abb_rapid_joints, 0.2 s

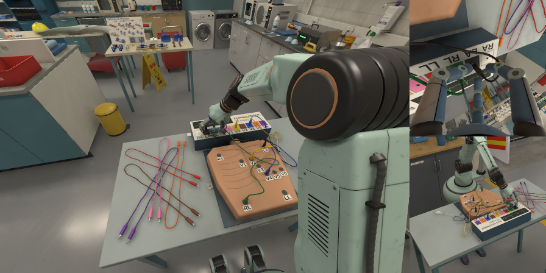R joints 4 19 94 37 46 -80, 561 63 114, 29 40 -87, 53 68 50, 27, tips 0 -20 146, 20 14 146, -18 11 146. Torso joints 186. Base. Head -13 46. Camera 56 192 587, 68 -16 -72, -22 -97 0
MoveAbsJ [4.4,18.6,93.7,36.9,46.5,-79.9], vmax, fine, tool0;
g_MoveTo 27.3;
Set_thumb [0.0,-19.6,146.3];
Set_index [20.4,13.8,146.3];
Set_middle [-17.8,10.8,146.4];
Set_torso [185.8];
Set_base [0.0,0.0,0.0];
Set_head [-12.9,45.8];

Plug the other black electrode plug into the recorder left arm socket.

MoveAbsJ [0.6,20.6,86.5,20.8,52.3,-64.2], vmax, fine, tool0;
g_MoveTo 26.2;
Set_index [20.4,11.7,147.3];
Set_middle [-16.9,10.0,146.4];
Set_base [-0.1,0.0,0.0];
Set_head [-12.8,45.8];
